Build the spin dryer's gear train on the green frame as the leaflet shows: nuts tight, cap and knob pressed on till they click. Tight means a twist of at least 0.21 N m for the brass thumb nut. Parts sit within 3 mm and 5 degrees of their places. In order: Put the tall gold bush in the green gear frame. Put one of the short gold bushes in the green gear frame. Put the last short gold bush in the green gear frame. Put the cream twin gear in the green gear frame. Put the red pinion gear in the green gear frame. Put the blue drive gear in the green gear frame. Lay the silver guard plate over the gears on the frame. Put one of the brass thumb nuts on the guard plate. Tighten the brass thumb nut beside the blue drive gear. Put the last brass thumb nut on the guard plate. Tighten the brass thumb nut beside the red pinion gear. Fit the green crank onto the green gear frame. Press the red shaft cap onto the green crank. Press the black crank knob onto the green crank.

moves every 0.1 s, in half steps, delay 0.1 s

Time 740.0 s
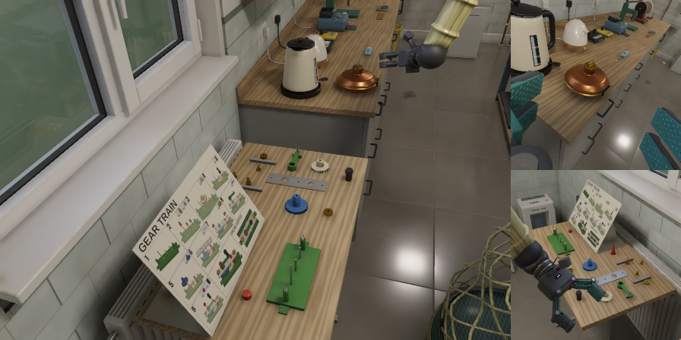C537 R615652613486542590599505513112e676519562

hold
B499500505
B498500519
R500500498 B496500536
R497500495 B495500550
R497498495 B494500559
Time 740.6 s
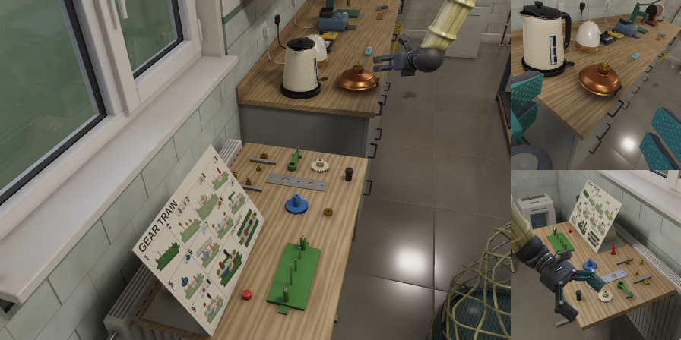C537 R603652602477542588597505523112e668519558

B493500563
B493500561
B494500553
R500500500 B496500539
R500500502 B498500521
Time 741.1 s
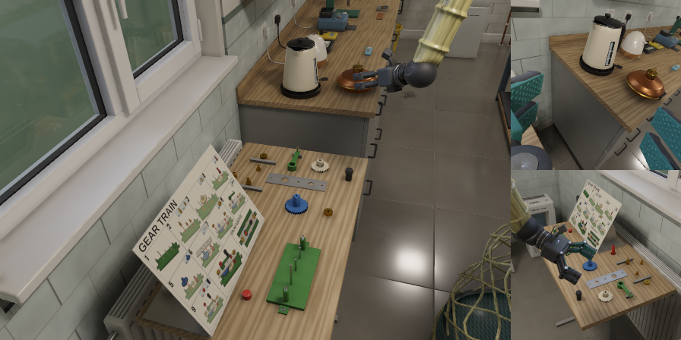C537 R582652575460542581590504543112e655519545

hold
R503500503
hold
hold
hold
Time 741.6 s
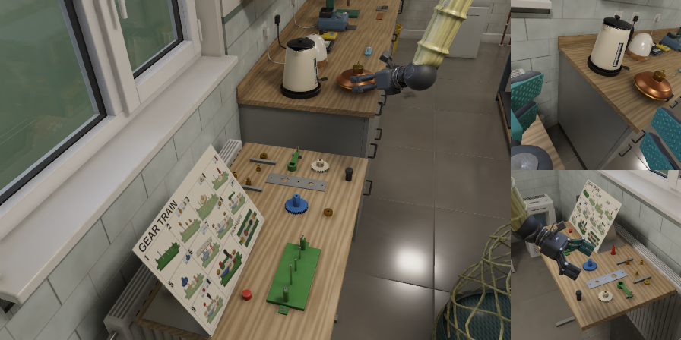C537 R581652574459542581590504544112e654519545

R489506494500492498460
R474512491501482496460
R461518488501474494460
R451522484500468492460e484512530
R449524482500466490475e481514537
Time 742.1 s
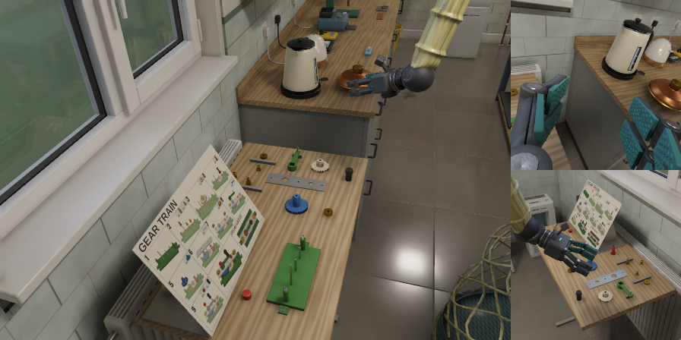C537 R573656571447544572580500559055e651521548

R445524481502464489500e481516537
R445524481502462491500e484518540
R447526481500462492500e485518544
R447526481500462490500e486518548
R445524481500462490500
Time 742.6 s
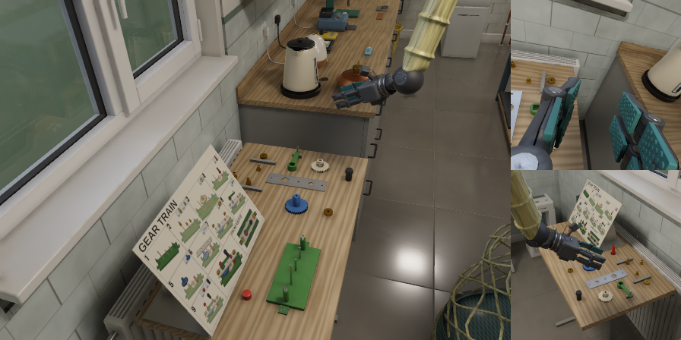C537 R558663566430549552555492583046e645526558

R447526481500462490500
R447526481500462490500
R447524481500462492500
R447524481500462492500
R447526481500462490500e494542585
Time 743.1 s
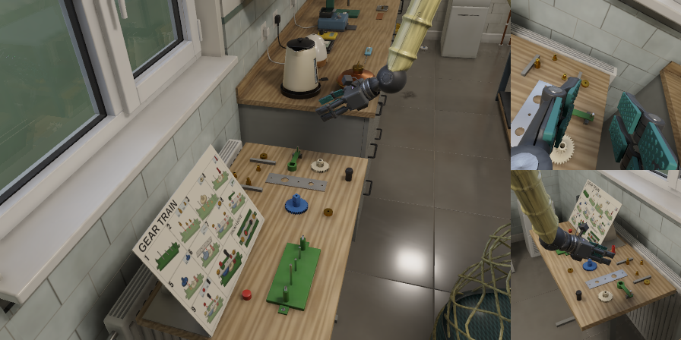C537 R543670561421556526522487597046e641533571

R447526483500464490500e500556613
R448526485500464490500e500564613
R447524483500462490500e497566601
R446524479500462492500e494564585
R446522479500462492500e489564570
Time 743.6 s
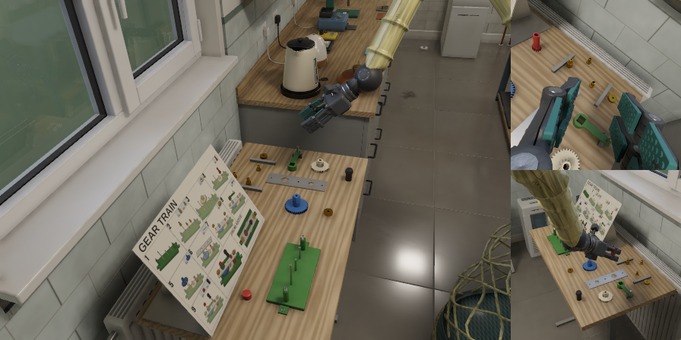C537 R528677556423564500487485598046e639549596

R449524482500462490500e485558554
R449524482498462490500e477550536
R449524482498462492500e468540515
R447524481500462492500e458532497
R447524481500464490500
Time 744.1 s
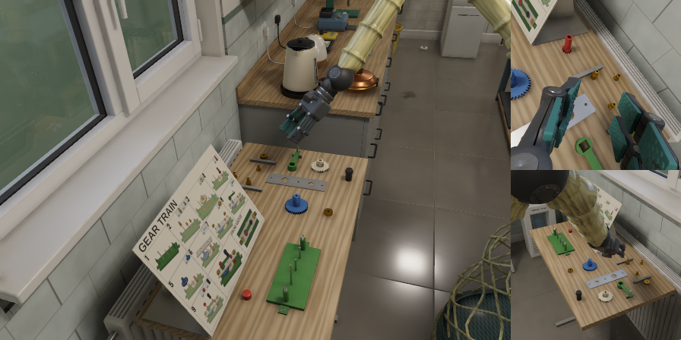C537 R514684551434571474453487587046e630560602

R447524481500464490500e441516456
R449524482500464490500e435510436
R449524481500464492500e430510423
R449524482502464491500e425516412
R449524482502464491500e425526412
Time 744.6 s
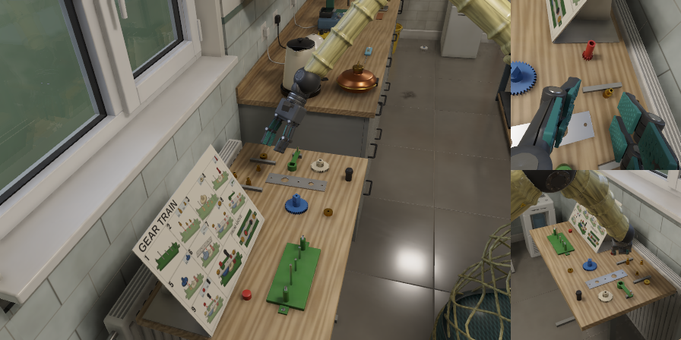C537 R499692546454577455425493565046e612564582

R447524483500464490500e427540418
R447526483500466490500e428552422
R449528482500468492500e435562436
R449526481501472494500e441566443
R451526484502484498500e452558447
